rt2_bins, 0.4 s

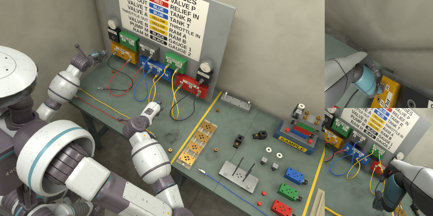R 572 -202 947, 43 0 -90, 90 -1 43, 19, tips 24 31 133, 25 86 136, 9 54 93. L 793 361 927, 97 -20 -13, -1 -57 82, 16, tips 22 -33 153, 23 -84 155, 9 -54 93. Base. Camera -68 -651 2067, 50 32 -80, 56 -83 2

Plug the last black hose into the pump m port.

0 128 128 128 128 128 128 214 128 128 128 128 128 128 128 128 128 128 128 128 128 128 128 66 128 161 128 134 95 128 126 87 175 128 128 128
